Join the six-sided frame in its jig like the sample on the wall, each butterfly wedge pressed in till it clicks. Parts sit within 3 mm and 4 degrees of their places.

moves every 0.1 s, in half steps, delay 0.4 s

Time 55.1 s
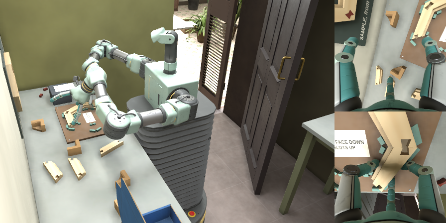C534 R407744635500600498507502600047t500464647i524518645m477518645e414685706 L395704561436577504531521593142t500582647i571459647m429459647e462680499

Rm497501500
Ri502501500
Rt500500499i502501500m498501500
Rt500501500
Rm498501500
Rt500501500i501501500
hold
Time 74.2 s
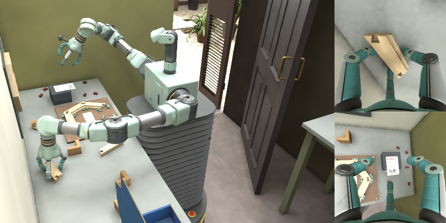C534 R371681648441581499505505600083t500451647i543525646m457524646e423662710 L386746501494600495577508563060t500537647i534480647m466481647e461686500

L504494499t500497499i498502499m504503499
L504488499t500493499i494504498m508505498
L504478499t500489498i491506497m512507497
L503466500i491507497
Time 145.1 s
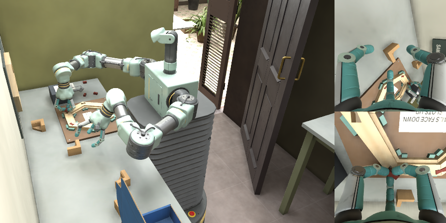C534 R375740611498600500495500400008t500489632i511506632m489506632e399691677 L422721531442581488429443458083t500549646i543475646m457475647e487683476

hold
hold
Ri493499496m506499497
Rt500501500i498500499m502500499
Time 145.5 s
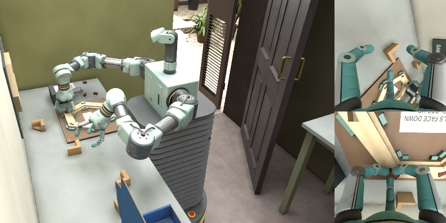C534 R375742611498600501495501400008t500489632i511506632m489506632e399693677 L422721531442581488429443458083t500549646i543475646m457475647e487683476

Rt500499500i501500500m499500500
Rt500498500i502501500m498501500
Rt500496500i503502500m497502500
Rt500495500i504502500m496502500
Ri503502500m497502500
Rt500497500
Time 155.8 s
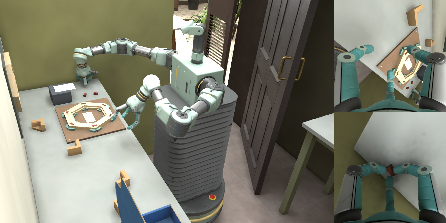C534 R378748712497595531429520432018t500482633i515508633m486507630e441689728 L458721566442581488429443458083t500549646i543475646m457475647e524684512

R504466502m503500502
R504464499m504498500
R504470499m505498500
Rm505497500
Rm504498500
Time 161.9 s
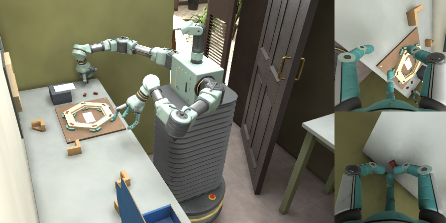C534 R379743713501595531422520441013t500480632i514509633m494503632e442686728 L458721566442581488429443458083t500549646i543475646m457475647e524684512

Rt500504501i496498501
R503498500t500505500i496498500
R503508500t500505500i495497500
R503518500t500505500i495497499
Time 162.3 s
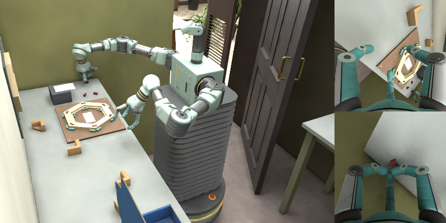C534 R379742713501595531422521441005t500486632i510506632m496502632e442686728 L458721566442581488429443458083t500549646i543475646m457475647e524684512

R503526500t500506500
R503526497t500502498i496498497m504498498
R503522497t500503497i494497496m505497497
R504518499t500503497
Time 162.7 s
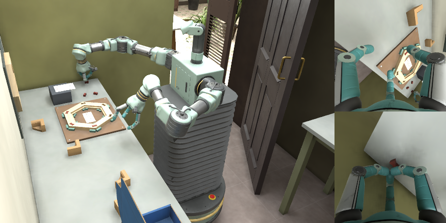C534 R379743713501595531422521440000t500490633i508504634m495502633e441686728 L458721566442581488429443458083t500549646i543475646m457475647e524684512

Rm505498497
Ri496499498m504498498
R503514503
Ri497499498
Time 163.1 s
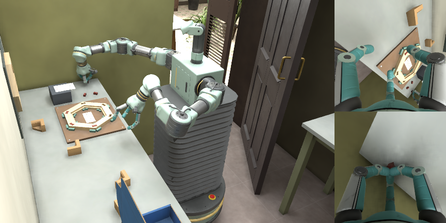C534 R379747713501595531422520441000t500491633i506503633m495502633e441689728 L458721566442581488429443458083t500549646i543475646m457475647e524684512

Rm504499498
Ri498499498
R504510502t500500499i501501500m500500499
R504504502t500491500i510506501m490506501
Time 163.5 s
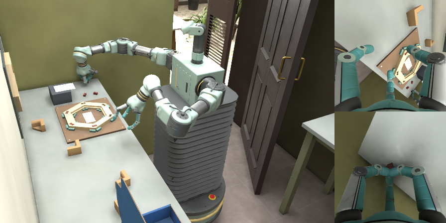C534 R379747713500595531422520440000t500491633i505502632m494502632e441689728 L458721566442580488429443458083t500549646i543475646m457475647e524684512

R503496503t500483500i518510501m482510501
R503486503t500482501i520511502m481511502
R504468499t500487500i519511503m486508501
R506454494t500495500i513509503m494504501
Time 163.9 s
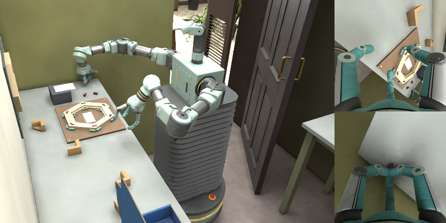C534 R379747713500595531422520440000t500491632i506502631m494502631e441689728 L458721566442581488429443458083t500549646i543475646m457475647e524684512

R504462490i504503501
R503488486t500501500i498499500m501500500
R503508489m501500500
Ri497498500
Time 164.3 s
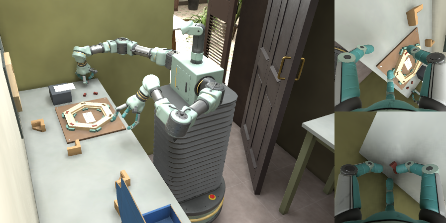C534 R379745713501595531422521440040t500472633i525513632m475513632e441687728 L458721566442581488429443458083t500549646i543475646m457475647e524684512

Ri498499500m501500500
Ri498500500m501500500
hold
hold
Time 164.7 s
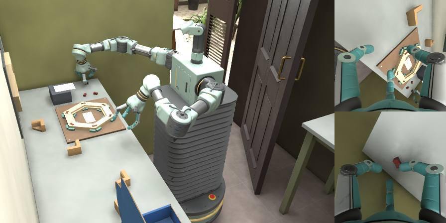C534 R379743711501595531422521440041t500472633i526514633m475513633e441686727 L458721566442581488429443458083t500549646i543475646m457475647e524684512

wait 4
R503488497t500494502i508504504m493505504
R503480494500498500500t500490509i512507512m489507512
R503474492497494500500t500477514i520511513m480512513
R502472490496490498500t500475511i523513509m477513509
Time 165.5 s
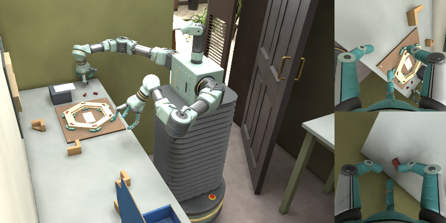C534 R379743711501595531422521441039t500473633i524514633m476513633e441687727 L458721566442581488429443458083t500549646i543475646m457475647e524684512

R502472487492486497500t500471506i525514504m475514504
R500472483487482495500t500473501i523513501m477513501
R501474480486478494500i515509500
R501474480485476495500
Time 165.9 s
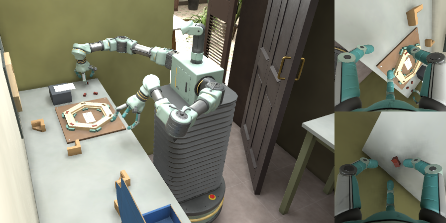C534 R379740710501595530424520438081t500452646i542524646m458525646e441685727 L458721566442581488429443458083t500549646i543475646m457475647e524684512

R501474480486474497500
R501474480486474497500
R502474479486474497500
R502476479486476497500
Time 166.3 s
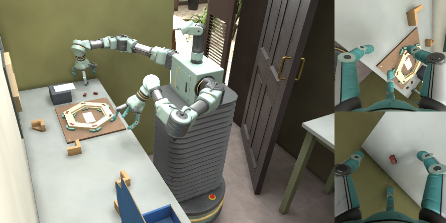C534 R379737707501597524432518429131t500426647i564537647m436537647e441683727 L458721566442581488429443458083t500549646i543475646m457475647e524684512

R501476477484476498500
R499476479484476498500
R499476479486476500500
R501476477486474500500
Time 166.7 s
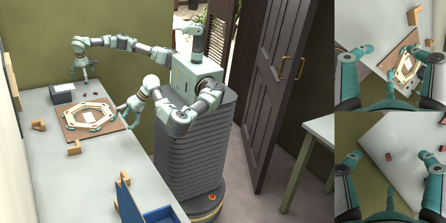C534 R378733703500599515444512418134t500425647i565537647m435537647e441682727 L458721566442581488429443458083t500549646i543475646m457475647e524684512

R501480477484474501500
R502484476484474501500
R501492477486476502500
R501500477487478501500
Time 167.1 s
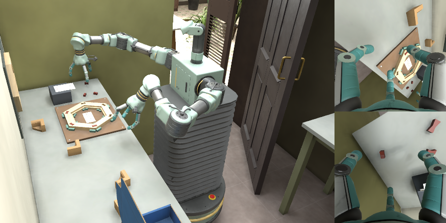C534 R378729700499600506457505410134t500425647i565537647m435537647e442680727 L458721566442581488429443458083t500549646i543475646m457475647e524684512

R501514480489480503500
R502524484489482503500
R502530490491486503500
R503528494
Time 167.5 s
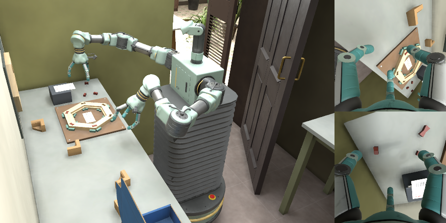C534 R377727695498600497472496404134t500425647i565537647m435537647e442680727 L458721566442581488429443458083t500549646i543475646m457475647e524684512

R503524497497496500500
R504520499
R504512499
hold
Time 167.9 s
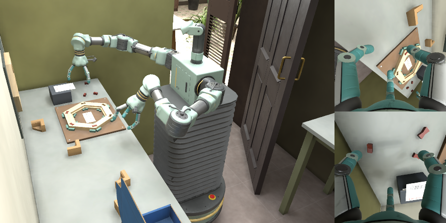C534 R377732692498599490482490402134t500425647i565537647m435537647e442684728 L458721566442581488429443458083t500549646i543475646m457475647e524684512

hold
hold
hold
hold
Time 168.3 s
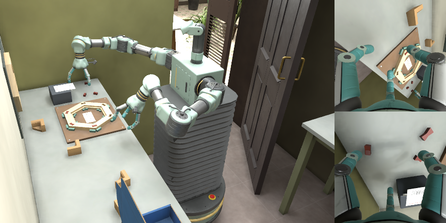C534 R377736692498599490483489402134t500425647i565537647m435537647e442686729 L458721566442581488429443458083t500549646i543475646m457475647e524684512

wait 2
R502514493
R502530487
R502538487
R502528493
R503518497
R503510500
hold
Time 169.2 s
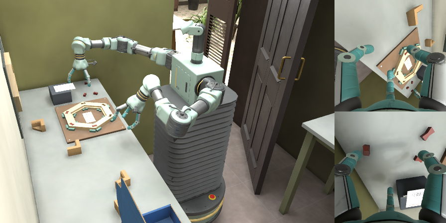C534 R377738691498599490483489402134t500425647i565537647m435537647e442687728 L458721566442581488429443458083t500549646i543475646m457475647e524684512

R503500503
R501500504
R503500506
R503498506
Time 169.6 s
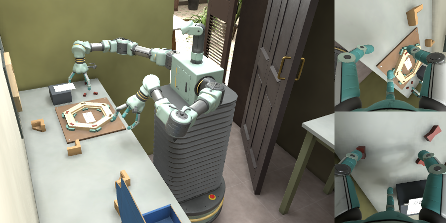C534 R377743691498599490483489402134t500424646i565537647m435537647e441689728 L458721566442581488429443458083t500549646i543475646m457475647e524684512

R503498506t500502501
R503498506
R501498507
R501498507t500501500
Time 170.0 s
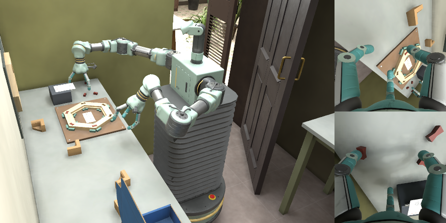C534 R377743691498599490483490402134t500424646i565537647m435537647e441689728 L458721566442581488429443458083t500549646i543475646m457475647e524684512

R501498507
R503500506
R503500506
R503500506
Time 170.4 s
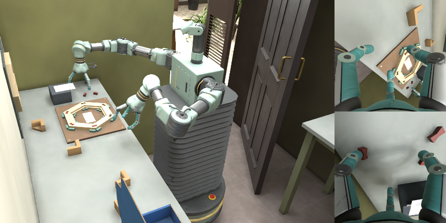C534 R377743692498599490483490402133t500425647i565537647m435537647e442689729 L458721566442581488429443458083t500549646i543475646m457475647e524684512

R503500506
R501498507
R500492508t500500499
R501482507
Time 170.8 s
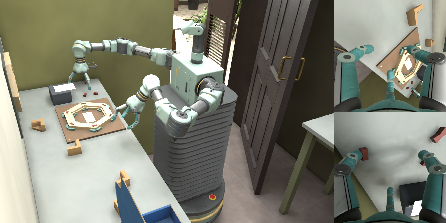C534 R377743694498599490483490402133t500426647i565537647m435537647e442690729 L458721566442581488429443458083t500549646i543475646m457475647e524684512

R503472506t500499500
R503462500
R503456494
R503464492
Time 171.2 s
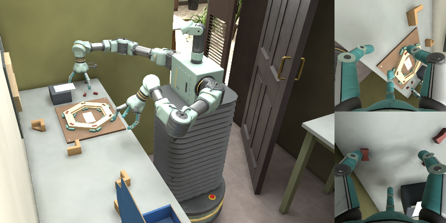C534 R376744695499599490483490402133t500426647i565537647m435537647e442690729 L458721566442581488429443458083t500549646i543475646m457475647e524684512

hold
hold
hold
hold
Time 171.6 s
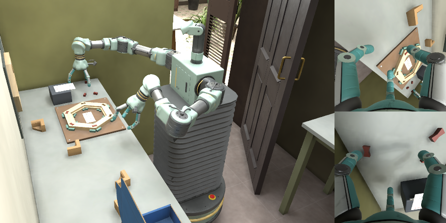C534 R376738696498599489483489402134t500425647i565537647m435537647e442687729 L458721566442581488429443458083t500549646i543475646m457475647e524684512

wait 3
R506490503t500509500i493496500m507496500
R506486506501502501500t500512500i490494500m510494500
R507484510503506500500t500511500m509495500
R507488510507512499500t500507500i491495500m509495500
R507494513509518497500t500504500i490495500m510494500
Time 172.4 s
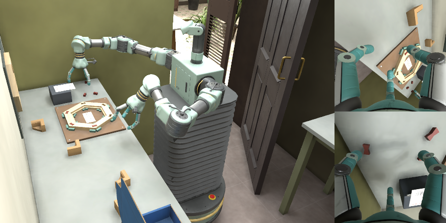C534 R376736695498599490483489402134t500425647i565537647m435537647e442686729 L458721566442581488429443458083t500549646i543475646m457475647e524684512

R507498513511524497500t500504500i490494500m509494500
R508502514513526496500t500506500i491494500m509494500
R508502514513528496500t500508500i490494500m510494500
R508504512513528496500t500508500i490494496m510495497
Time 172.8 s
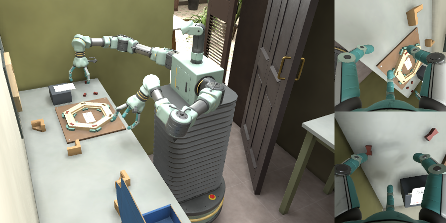C534 R377735697498600491480491403110t500437647i555531647m445532647e442685730 L458721566442581488429443458083t500549646i543475646m457475647e524684512

R507504513514528498500t500508500i490494492m510495493
R507506513514528498500t500508500i490494489m511494489
R507504513513528499500t500511496i490494489m511494488
R507506513513528499500t500512492i491495493m510494492
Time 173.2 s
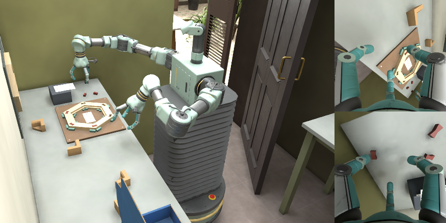C534 R378735699500600498465498406088t500444647i543525647m456525647e442684729 L458721566442581488429443458083t500549646i543475646m457475647e524684512

R508506512514528500500t500512489i497498496m503498496
R508506512514528500500t500512490i498499499m503498499
R508504512516526502500t500510493i498499499
R508504512516526502500t500504501i496498499m504498499
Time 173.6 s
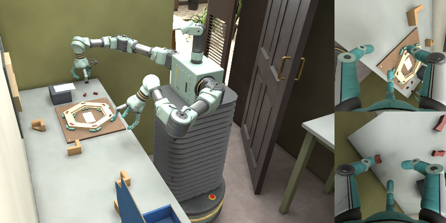C534 R378737702502600506449506414060t500454646i530517636m471517637e442684728 L458721566442581488429443458083t500549646i543475646m457475647e524684512

R508506512514526503500t500494505i498499500m501500500
R508506512514528503500t500497500
R508508512514528503500t500501496
R507506510514526503500t500505495
